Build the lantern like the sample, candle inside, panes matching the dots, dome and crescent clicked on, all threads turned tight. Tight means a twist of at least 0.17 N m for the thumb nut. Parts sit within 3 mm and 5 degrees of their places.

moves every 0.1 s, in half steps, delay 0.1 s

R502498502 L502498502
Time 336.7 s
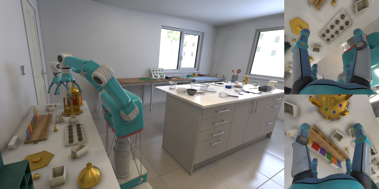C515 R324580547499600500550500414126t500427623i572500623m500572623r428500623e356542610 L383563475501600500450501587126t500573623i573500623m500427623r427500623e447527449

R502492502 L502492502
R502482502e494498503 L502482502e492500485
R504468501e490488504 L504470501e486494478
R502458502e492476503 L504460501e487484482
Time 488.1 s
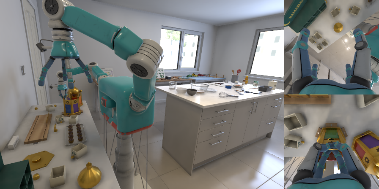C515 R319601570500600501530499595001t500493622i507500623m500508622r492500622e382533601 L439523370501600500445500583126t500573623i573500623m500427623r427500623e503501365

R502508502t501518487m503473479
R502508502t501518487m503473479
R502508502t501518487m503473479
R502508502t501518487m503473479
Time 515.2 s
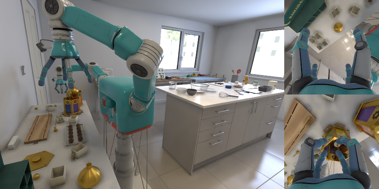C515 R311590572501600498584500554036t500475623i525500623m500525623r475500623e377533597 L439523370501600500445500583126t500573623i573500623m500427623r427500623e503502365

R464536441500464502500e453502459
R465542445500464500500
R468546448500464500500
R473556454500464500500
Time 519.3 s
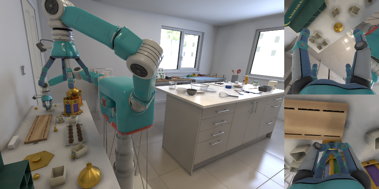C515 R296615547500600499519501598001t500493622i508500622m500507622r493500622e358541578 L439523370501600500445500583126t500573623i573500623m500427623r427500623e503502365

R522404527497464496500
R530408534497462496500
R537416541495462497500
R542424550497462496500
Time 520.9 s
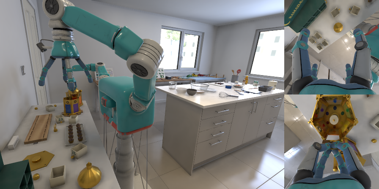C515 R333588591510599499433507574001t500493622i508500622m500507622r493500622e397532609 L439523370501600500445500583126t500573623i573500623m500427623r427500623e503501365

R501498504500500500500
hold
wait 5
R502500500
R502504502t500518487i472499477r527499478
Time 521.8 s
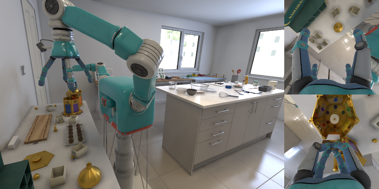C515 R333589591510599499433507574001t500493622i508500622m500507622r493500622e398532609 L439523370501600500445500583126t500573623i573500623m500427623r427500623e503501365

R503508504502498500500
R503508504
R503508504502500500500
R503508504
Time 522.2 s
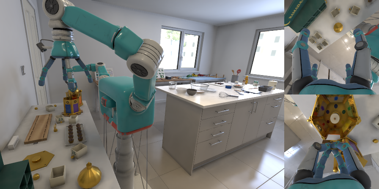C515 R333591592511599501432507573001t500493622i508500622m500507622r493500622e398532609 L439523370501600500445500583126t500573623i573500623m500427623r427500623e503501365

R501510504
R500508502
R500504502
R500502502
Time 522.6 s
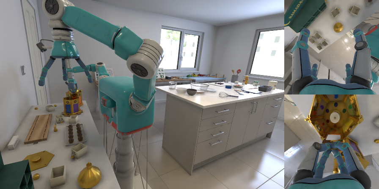C515 R333593592511599501433507574001t500493622i508500622m500507622r493500622e398532609 L439523370501600500445500583126t500573623i573500623m500427623r427500623e503501365

R500502502
R498502502
R498502502
R498502500500500502500
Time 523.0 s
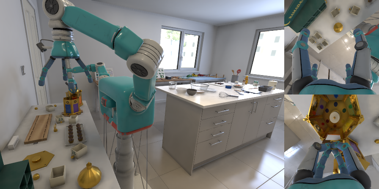C515 R333594593511599501433507574001t500493622i508500622m500507622r493500622e397532609 L439523370501600500445500583126t500573623i573500623m500427623r427500623e503501365

R500502500501500506500
R504502499501500508500
R504502499501500508500
R504504499501500508500t500518488i472499477m500472477r527499479
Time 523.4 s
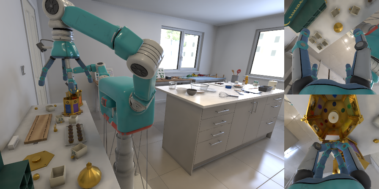C515 R333595593507600502432503574001t500493622i508500622m500507622r493500622e399532610 L439523370501600500445500583126t500573623i573500623m500427623r427500623e503501365

R506506501500500510500
R506508501499500508500
R504508501
R502508500500500502500
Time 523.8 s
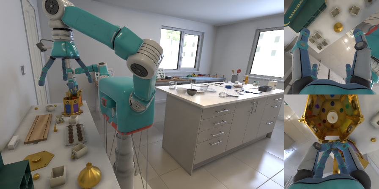C515 R334597593501600502432499574001t500492622i508500622m500507622r493500622e402532611 L439523370501600500445500583126t500573623i573500623m500427623r427500623e503501365

R500508500
R500508502
R502508500
R502508500
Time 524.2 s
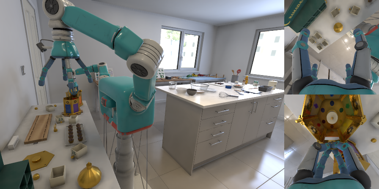C515 R333599593500600502432499574001t500492622i508500622m500507622r493500622e402532611 L439523370501600500445500583126t500573623i573500623m500427623r427500623e503501365

R500508500
R500506500i472499476r527499479
R502506500i472499476r527499479
R502508500i472499476r527499479
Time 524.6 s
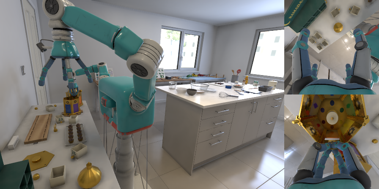C515 R333601593500600502432499574001t500492622i508500622m500507622r493500622e402532611 L439523370501600500445500583126t500573623i573500623m500427623r427500623e503501365

R500508500i472499476r527499479
R500508500i472499476r527499479
R500508500i472499476r527499479
R502508500i472499476r527499479
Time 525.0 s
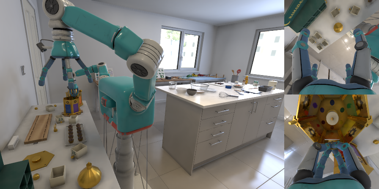C515 R333604593500600502432499574001t500493622i508500622m500507622r493500622e401532610 L439523370501600500445500583126t500573623i573500623m500427623r427500623e503501365

R502506502i472499476r527499479
R502504502500500502500i472499476r527499479
R500502500i472499476r527499479
Ri472499476r527499479
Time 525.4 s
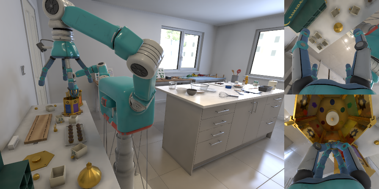C515 R334605593499600502432498574001t500492622i508500622m500507622r493500622e401532610 L439523370501600500445500583126t500573623i573500623m500427623r427500623e503501365

Ri472499476r527498479
Ri472499476r527498479
Ri472499476r527498479
Ri472498476r527498479
Ri472498476r527498479
Ri472498476r527498479
Rt500509495i484499490m500484490r515499491
R502496500t500499500i499500500m500499500r501500500
Rt500499500i501500500m500501500r499500500
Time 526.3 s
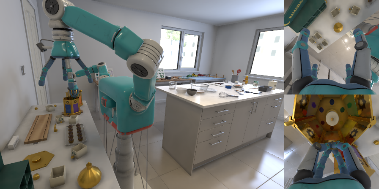C515 R334605593499600502432498574003t500491622i508500623m500508623r492500623e401532610 L439523370501600500445500583126t500573623i573500623m500427623r427500623e503501365

Rt500498500i503500500m500502500r498500500
R500490502t500497499i503500499m500503499r497500499
R500478502t500492500i508500500m500509500r491500500
R500458498t500481500i519500500m500520499r480500499e507506503
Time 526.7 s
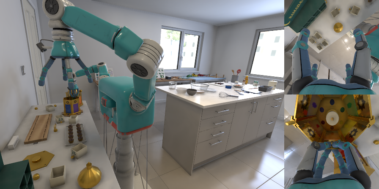C515 R334603593499600502432498574011t500487622i513500622m500512622r488500622e402532611 L439523370501600500445500583126t500573623i573500623m500427623r427500623e503501365

R498436490t500475501i525500500m500526500r474500500e507506503
R497432470500498500500t500477500i524500500m500525500r475500500
R494442436m500516501r484500501
R492464410500498498500t500494500i509500500
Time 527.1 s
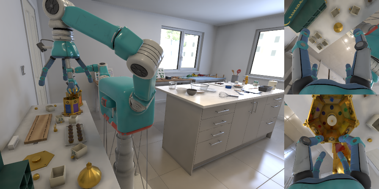C515 R333592588499600502432498573060t500462623i536500623m500536623r464500623e403533611 L439523370501600500445500583126t500573623i573500623m500427623r427500623e503502365

R490494398500498498500
R490512394500498500500
R489516392498496500500m500501500r499500500
R492518394
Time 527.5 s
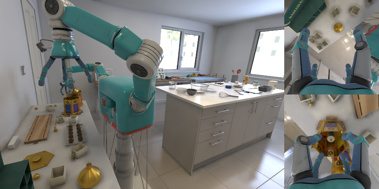C515 R331591562500600502430499571068t500459623i541500623m500541623r459500623e389532605 L439523370501600500445500583126t500573623i573500623m500427623r427500623e503502365

R492518394498498500500
R490518394
R490520394500498500500
R492522396500496500500e434498437
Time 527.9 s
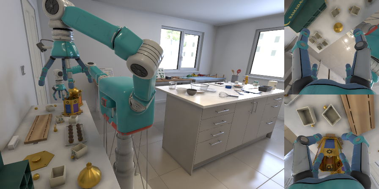C515 R329596538500600502429499570069t500459623i541500623m500541623r459500623e374533594 L439523370501600500445500583126t500573623i573500623m500427623r427500623e503502365

R492524396e437500433
R492522396498498500500e440504428
R492526396498496500500
R496524395
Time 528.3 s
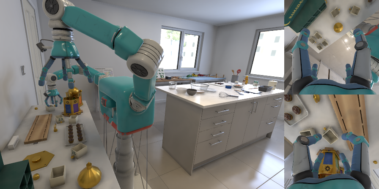C515 R327602515500600501427499569069t500459623i541500623m500541623r459500623e360533577 L439523370501600500445500583126t500573623i573500623m500427623r427500623e503501365

R502524396
R513524399498498500500
R523524399498496500500
R533524400
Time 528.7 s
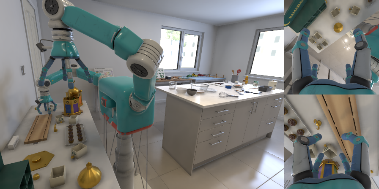C515 R329607495500600501426500568069t500459623i541500623m500541623r459500623e353536564 L439523370501600500445500583126t500573623i573500623m500427623r427500623e503501365

R540524403500498500500e481512414
R542522404500496500500e486510413
R544522404
R544522404498498500500
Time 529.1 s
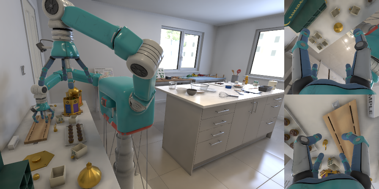C515 R338613470500600501425500566069t500459623i541500623m500541623r459500623e348540539 L439523370501600500445500583126t500573623i573500623m500427623r427500623e503501365

R544524404498498500500
R544524404498496500500
R544524404
R544522406
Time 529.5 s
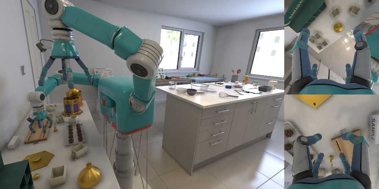C515 R348619449501600500423500564069t500459623i541500623m500541623r459500623e350546519 L439523370501600500445500583126t500573623i573500623m500427623r427500623e503501365

R544522406500498500500
R544524404498496500500
R544524404
R541524413498498500500
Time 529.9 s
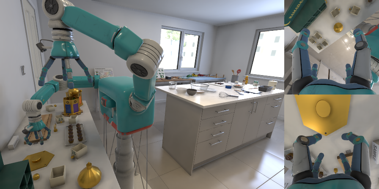C515 R357625428501600500422500563069t500459623i541500623m500541623r459500623e358553498 L439523370501600500445500583126t500573623i573500623m500427623r427500623e503501365

R537524425
R528522445
R515518467
R506514485
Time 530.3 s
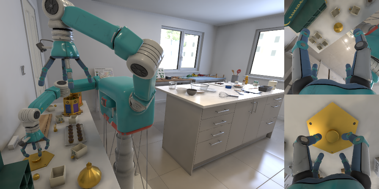C515 R363630415501600500422501562069t500459623i541500623m500541623r459500623e368559485 L439523370501600500445500583126t500573623i573500623m500427623r427500623e503501365

R503506493500498502500
R502500498
hold
hold
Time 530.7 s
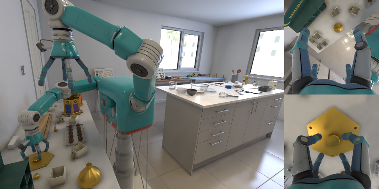C515 R364632414500600500421500562069t500459623i541500623m500541623r459500623e370560484 L439523370501600500445500583126t500573623i573500623m500427623r427500623e503501365

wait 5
R499508496t500505501i495500501m500495500r505500500
R499520492500502500500
R501526494t500505500i495500500m500495500r505500500
R500524498t500506500i495500500m500495500r505500500
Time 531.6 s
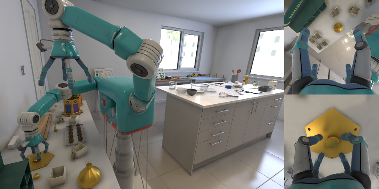C515 R363635413500600500422500562061t500463624i538500623m500538623r462500623e372563482 L439523370501600500445500583126t500573623i573500623m500427623r427500623e503501365

R502514500t500506500i495500500m500495500r505500500
Rt500506500i495500500m500495500r505500500
R502498502t500506500i495500500m500494500r506500500
Rt500506500i495500500m500494500r506500500
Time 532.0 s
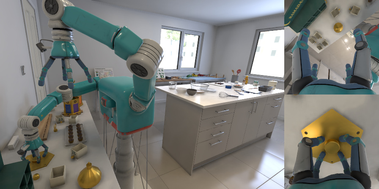C515 R363638412500600500422500562049t500470623i533500623m500532623r468500623e373565482 L439523370501600500445500583126t500573623i573500623m500427623r427500623e503501365

Rt500506500i495500500m500495500r506500500
Rt500506500i495500500m500494500r506500500
Rt500506500i495500500m500494500r506500500
Rt500500499i495500500m500499500r506500500
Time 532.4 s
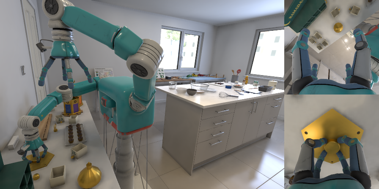C515 R363638412500600500422500562038t500476624i528500623m500527623r474500623e373565482 L439523370501600500445500583126t500573623i573500623m500427623r427500623e503501365

Ri499500500r506500500
Rt500511496i488500495m500486495r512500495
Rt500520492i476500489m500474488r523500488
Rt500520492i475500488m500473487r524500487
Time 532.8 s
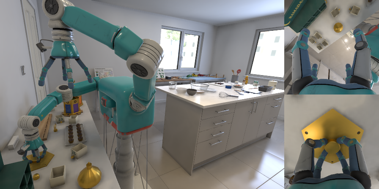C515 R363638412500600500422500562034t500478623i526500623m500525623r478500623e372565482 L439523370501600500445500583126t500573623i573500623m500427623r427500623e503501365

Rt500518492m500475488r522500489
R500494502t500517492r521500489
R499484504498502500500
R496470511498504500500m500474487r522500488
R488458530500508500500
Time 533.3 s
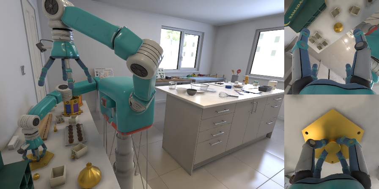C515 R363635414500600499423500563034t500478623i525500623m500525623r478500623e370563484 L439523370501600500445500583126t500573623i573500623m500427623r427500623e503501365

R479450550500514500500t500519490i473500486m500472485r524500486
R467452574500522500500t500521489i470500484m501469483r527500484e440452570
R461460589500526500500t500523487i468500481m501467480r529500481e441452586
R458464596502530500500m501467481r529500482e449458589
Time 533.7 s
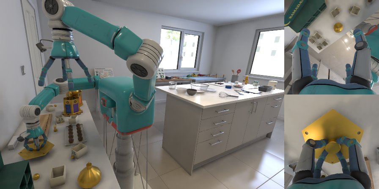C515 R356626428500600499433501574033t500479623i525500623m500525623r479500623e358553499 L439523370501600500445500583126t500573623i573500623m500427623r427500623e503502365

R459466598502532500500m501467481
R459466598500530500500m501467481
R459470598500530500500
R457468598502532500500
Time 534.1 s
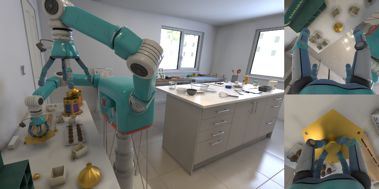C515 R346620450500600499453501588033t500479623i525500623m500525623r479500623e350545520 L439523370501600500445500583126t500573623i573500623m500427623r427500623e503501365

R457468598502532500500
R458466596500532500500
R459468598500532500500
R459468598502532500500e507474586
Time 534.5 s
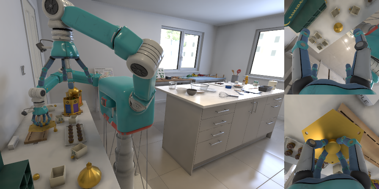C515 R336613471500600499476501597033t500479623i525500623m500525623r479500623e348540541 L439523370501600500445500583126t500573623i573500623m500427623r427500623e503501365

R462468597502530500500t500522488m501467481e513476583
R469464598500530500500i468501481m501467481r529501482e519476586
R480464602500532500500i468501481m501467481r529501482
R492462604500532500500i468501481m502467481r529501482
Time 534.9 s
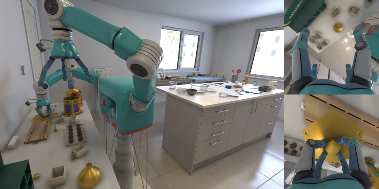C515 R329607493500600499500501600033t500479623i525500623m500525623r479500623e352535560 L439523370501600500445500583126t500573623i573500623m500427623r427500623e503502365

R502462605502532500500i468501481m502467481r529501482
R512462603502532500500i468501481m502467481r529501482
R516462603500530500500i468501481m502467481r529501482
R518464602500530500500i468501481m502467481r529501482
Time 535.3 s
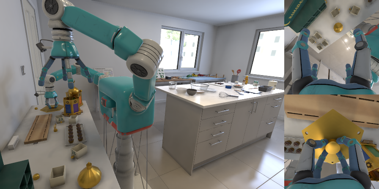C515 R330599516500600499524501597033t500479623i525500623m500525623r479500623e362532580 L439523370501600500445500583126t500573623i573500623m500427623r427500623e503501365

R518468604502532500500i468501481m502467481r529501482
R519472606502532500500i468501481m502467481r529501482
R519478606502532500500i468501481m502467481r529501482
R519484608500532500500i468501481m502467481r529501482
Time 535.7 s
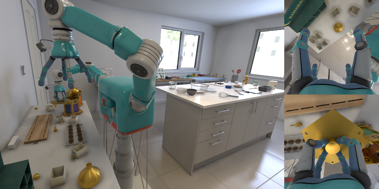C515 R334594539500600500547500588033t500479623i525500623m500525623r479500623e378531597 L439523370501600500445500583126t500573623i573500623m500427623r427500623e503501365

R519490608500530500500i468501481m502467481r529501482
R519494608502530500500i468501481m502467481r529501482
R518496604502530500500i468501481m502467480r529501482e571512540
R515496595500524500500i468501481m502467480r529501482
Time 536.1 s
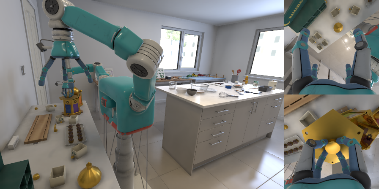C515 R338593563500600500567500575033t500479623i525500623m500525623r479500623e395533608 L439523370501600500445500583126t500573623i573500623m500427623r427500623e503501365

R513498581500518500500i468501481m502467481r529501482
R511500557502512500500i468501481m503467481r529501482
R507502533502506500500i468501481m503467481r529501482
R502500516500504500500i468501481m503467481r529501482
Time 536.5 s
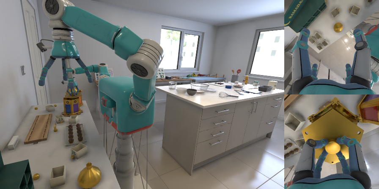C515 R340594576500600500574500568033t500479623i525500623m500525623r479500623e403534611 L439523370501600500445500583126t500573623i573500623m500427623r427500623e503501365

R501498506i468501481m503467481r529501482
Ri468501481m503467481r529501482
Ri468501481m503467481r529501482
Ri468501481m503467481r529501482
Ri468501481m503467481r529501482
Ri468502481m503467481r529502482
Ri468502481m503467481r529502483
Ri468502480m503467481r529502482
Ri467502480m503467481r529502482
Ri468502480m503467481r529502482
